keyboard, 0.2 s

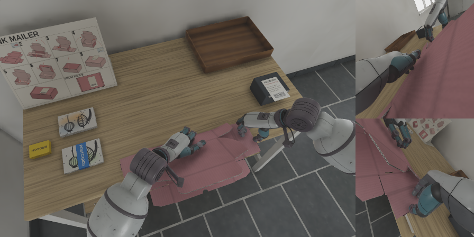R 304 832 399, 6 100 -3, -84 6 53, 32, tips 21 32 153, 29 84 155, 6 84 154. L 28 829 319, 16 98 10, -44 16 -88, 0, tips 83 -118 98, 33 -100 126, 7 -105 137. Base. Camera 1658, 1 87 50, 100 -1 0

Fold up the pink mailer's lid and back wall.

R> z5 L> a1 r2 index 0 -1 2
